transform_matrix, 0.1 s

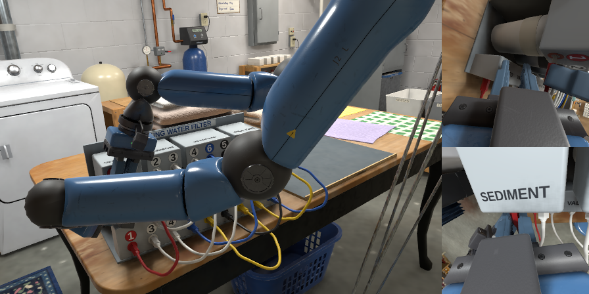R 610 201 171, 27 23 -93, -51 -79 -35, 14. L 614 221 115, 25 -79 -56, -24 -61 76, 22. Base. Camera 108 712 485, 42 -84 -33, -90 -43 -5
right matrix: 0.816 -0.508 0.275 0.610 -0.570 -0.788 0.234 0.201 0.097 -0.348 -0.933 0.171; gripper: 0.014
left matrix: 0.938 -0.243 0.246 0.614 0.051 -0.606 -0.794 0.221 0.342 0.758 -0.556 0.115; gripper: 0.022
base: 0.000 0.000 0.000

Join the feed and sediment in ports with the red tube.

right matrix: 0.816 -0.509 0.274 0.619 -0.570 -0.788 0.233 0.195 0.097 -0.347 -0.933 0.170; gripper: 0.000
left matrix: 0.938 -0.245 0.246 0.615 0.050 -0.607 -0.793 0.219 0.344 0.756 -0.557 0.113
